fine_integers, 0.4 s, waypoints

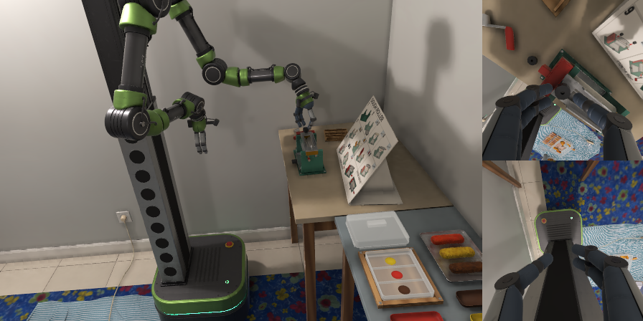R 145 -16 962, -1 -4 -100, 0 -100 4, 28, tips 0 -24 146, 12 22 147, -12 22 147. L 597 119 958, 0 0 -100, 56 -83 0, 31, tips 0 25 145, 12 -24 147, -12 -24 147. Base. Camera 406 -1361 1659, -7 86 -50, 99 1 -12
14455,-1553,96174,31047,-63,-128,2844,0,-2350,14581,1152,2180,14682,-1151,2228,14690,59693,11863,95787,-30011,-9196,-93,3145,0,2462,14540,1152,-2355,14697,-1152,-2432,14682,0,0,0

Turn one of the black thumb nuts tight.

14464,-1564,96173,31044,-71,-130,2870,0,-2328,14576,1151,2190,14676,-1152,2238,14684,59774,11764,94926,-26039,-17813,-105,3144,0,2403,14520,1151,-2343,14702,-1151,-2424,14688,1,-4,4
